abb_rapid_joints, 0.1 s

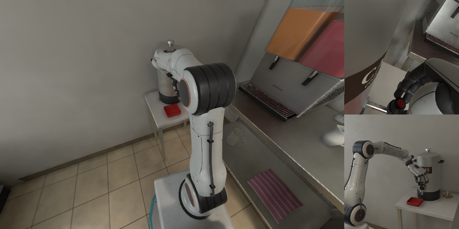R joints -2 17 92 -62 83 86, 660 -109 190, 15 3 -99, -3 -100 -3, 23, tips 22 49 177, 34 93 178, 8 93 178, -14 57 94, -30 56 85. Torso joints 407. Base. Camera 17 134 692, 64 -19 -74, -28 -96 0
MoveAbsJ [-1.9,17.1,91.6,-62.2,83.1,85.8], vmax, fine, tool0;
g_MoveTo 23.3;
Set_thumb [21.7,48.7,176.9];
Set_index [33.9,93.2,178.1];
Set_middle [8.5,93.4,177.5];
Set_ring [-13.7,57.5,93.6];
Set_little [-30.3,55.7,84.8];
Set_torso [406.5];
Set_base [0.0,0.0,0.0];

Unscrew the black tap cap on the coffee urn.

MoveAbsJ [-1.9,16.6,92.6,-62.3,81.5,85.1], vmax, fine, tool0;
g_MoveTo 4.9;
Set_thumb [24.7,81.7,162.9];
Set_index [30.9,74.2,172.2];
Set_middle [8.5,77.4,171.5];
Set_ring [-13.7,57.5,89.6];
Set_little [-29.3,55.7,80.8];
Set_base [0.1,0.0,0.0];
